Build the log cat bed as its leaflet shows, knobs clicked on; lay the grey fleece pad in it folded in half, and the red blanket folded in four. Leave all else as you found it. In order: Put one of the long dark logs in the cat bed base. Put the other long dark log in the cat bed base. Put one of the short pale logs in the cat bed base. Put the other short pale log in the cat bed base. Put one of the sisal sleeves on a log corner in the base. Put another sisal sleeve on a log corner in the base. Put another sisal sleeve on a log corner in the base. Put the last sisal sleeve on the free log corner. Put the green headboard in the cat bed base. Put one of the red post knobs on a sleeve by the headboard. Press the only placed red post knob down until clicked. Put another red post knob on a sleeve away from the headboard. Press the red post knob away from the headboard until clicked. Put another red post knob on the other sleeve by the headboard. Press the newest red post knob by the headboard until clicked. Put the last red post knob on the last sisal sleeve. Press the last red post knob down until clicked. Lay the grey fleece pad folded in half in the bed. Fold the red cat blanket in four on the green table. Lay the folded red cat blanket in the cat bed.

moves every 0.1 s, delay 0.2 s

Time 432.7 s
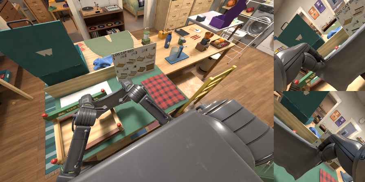C555 R478624344485594530456466583000t513541599i514555606m503553606r489545602l477546592e553621274 L432624320485594530544534417001t514471604i519456606m505458606r490461602l477460592e431620220

R459498479 L460499478
R459498479 L459498478
R460498479 L459498478500499501500
R460498479 L460498478
R460498480500499500500e469496501 L461498478
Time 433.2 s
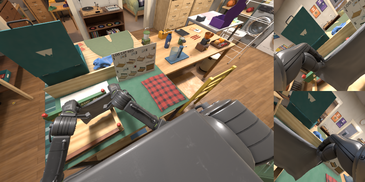C555 R460624336484594530456466583000t513541599i514556606m503553606r489545602l477546592e540621274 L415623311484594530544534417001t514471604i519456606m505458606r490461602l477460592e421616209

R460498480e474494513 L461498478500499500500
R461498480e478491523 L462498479
R463498482e479490528 L464498481
R467499484500499501500e480488528 L466498484501499501500
R471500491e481488528 L470500490
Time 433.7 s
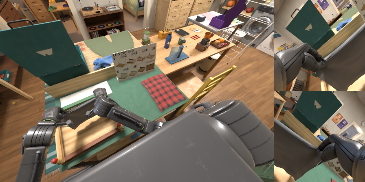C555 R442623328485594530455466583000t513541599i514556606m503553606r489545602l477546592e527619276 L397623303484594530545534417001t514471604i519456606m505458606r490461602l477460592e411610198

R474502498e483486526 L473501497
R479503508e485486527 L479503506t504466482
R483505515e489485527 L482504513
R487506519e492485528 L486506518
R490505520e493485527 L489505519
